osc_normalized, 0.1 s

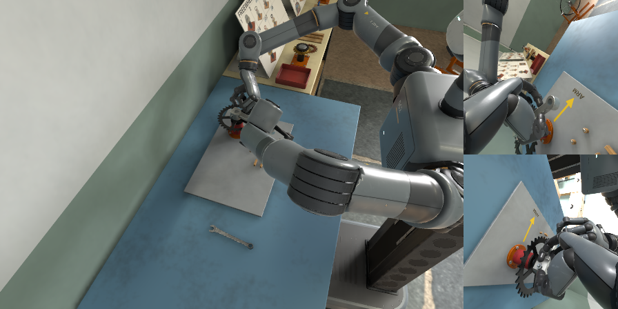R 580 -161 940, 53 44 -72, -78 59 -21, 6, tips 14 30 108, 25 60 111, 6 44 67, -13 40 59. L 488 -105 940, 32 -14 -94, 19 98 -8, 4, tips 17 -31 107, 25 -59 109, 6 -45 63, -14 -43 56. Camera 402 590 1682, 16 -59 -79, -97 -23 -3

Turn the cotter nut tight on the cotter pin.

[-0.005, 0.000, -0.001, -0.004, -0.011, 0.014, 1.00, 0.006, 0.038, -0.019, -0.006, -0.043, -0.024, 0.000, 0.000, -0.019, 0.000, 0.000, -0.012, 0.000, 0.000, 0.000, 0.000, 0.000, 0.000, 1.00, 0.000, 0.000, 0.000, 0.000, 0.000, 0.000, 0.000, 0.000, 0.000, 0.000, 0.000, 0.000]
